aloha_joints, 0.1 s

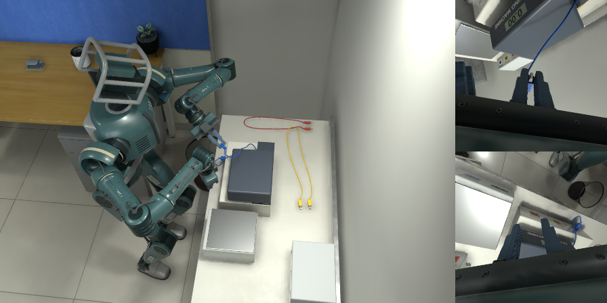R joints 102 40 -90 111 107 -88 23, 397 -105 241, -6 14 -99, -74 66 14, 33. L joints 91 31 -74 137 52 -97 51, 410 42 305, 74 -22 -64, 56 72 40, 11. Torso joints 394. Base. Camera 823 -989 1680, -22 57 -79, 95 30 -4
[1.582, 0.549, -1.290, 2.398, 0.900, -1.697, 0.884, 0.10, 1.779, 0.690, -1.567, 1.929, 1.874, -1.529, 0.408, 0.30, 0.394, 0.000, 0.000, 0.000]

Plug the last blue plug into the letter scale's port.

[1.586, 0.494, -1.363, 2.394, 0.750, -1.649, 0.817, 0.00, 1.780, 0.689, -1.567, 1.929, 1.873, -1.529, 0.410, 0.30, 0.394, 0.000, 0.000, 0.000]
